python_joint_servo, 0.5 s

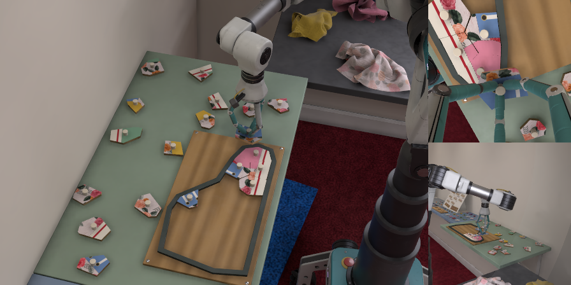R joints 70 46 -83 107 -106 87 -61, 443 -135 81, 0 0 -100, 52 -86 0, 10, tips 0 -10 199, 10 6 199, -10 6 199. Torso joints 414. Base. Camera 378 1156 1420, 9 -67 -73, -99 -13 1
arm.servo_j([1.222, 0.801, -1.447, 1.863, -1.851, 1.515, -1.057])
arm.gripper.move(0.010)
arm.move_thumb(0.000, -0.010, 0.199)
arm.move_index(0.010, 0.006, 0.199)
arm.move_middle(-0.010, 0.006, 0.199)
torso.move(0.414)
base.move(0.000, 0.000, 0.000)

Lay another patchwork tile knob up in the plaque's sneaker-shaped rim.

arm.servo_j([1.290, 0.439, -1.515, 1.598, -1.844, 1.505, -1.801])
arm.gripper.move(0.000)
arm.move_thumb(0.000, -0.006, 0.198)
arm.move_index(0.004, 0.002, 0.197)
arm.move_middle(-0.004, 0.003, 0.197)
